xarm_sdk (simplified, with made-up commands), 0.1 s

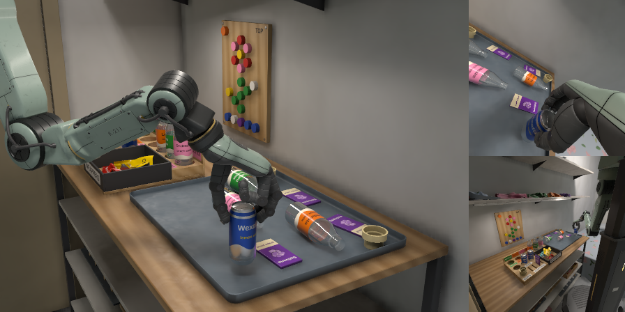R 622 -111 131, 1 -1 -100, 94 33 1, 45, tips 19 22 149, 31 87 150, 8 87 150, -13 49 73. Base. Camera 684 -979 523, -9 95 -31, 100 9 0
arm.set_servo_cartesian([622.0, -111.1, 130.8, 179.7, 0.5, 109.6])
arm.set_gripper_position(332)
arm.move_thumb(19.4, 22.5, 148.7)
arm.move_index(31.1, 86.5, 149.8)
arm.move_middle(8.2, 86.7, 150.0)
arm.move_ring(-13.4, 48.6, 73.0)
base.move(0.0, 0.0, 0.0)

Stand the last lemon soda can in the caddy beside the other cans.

arm.set_servo_cartesian([599.9, -78.2, 155.7, 180.3, 0.9, 109.6])
arm.set_gripper_position(223)
arm.move_thumb(20.6, 32.9, 146.8)
arm.move_index(30.6, 81.5, 149.0)
arm.move_middle(8.1, 81.4, 148.8)
arm.move_ring(-13.4, 49.6, 70.8)
base.move(-0.1, 0.0, 0.0)
